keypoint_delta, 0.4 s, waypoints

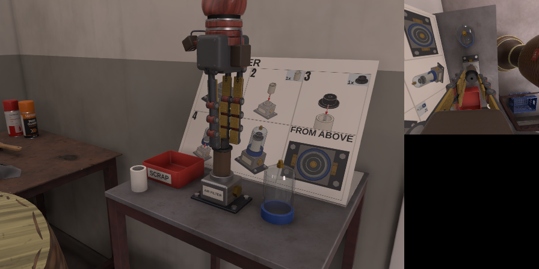R 38 170 562, 0 100 0, -65 0 -76, 33. Camera 305, 0 29 96, 100 0 0

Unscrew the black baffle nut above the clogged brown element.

R500499499518500456481500544
